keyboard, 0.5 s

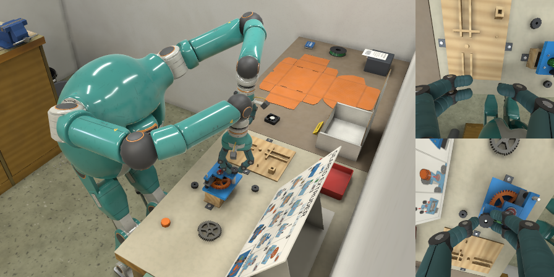R 90 811 836, 0 100 0, -99 0 15, 17, tips 0 -17 145, 12 17 146, -12 17 147. L 129 798 1033, 0 100 0, -51 0 -86, 36, tips 0 27 129, 12 -25 131, -12 -26 130. Base. Camera 1783, 0 64 77, 100 -1 0

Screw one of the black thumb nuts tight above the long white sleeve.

R> s1 e52 x17 thumb 0 9 -4 index 0 -8 -3 middle 0 -8 -3
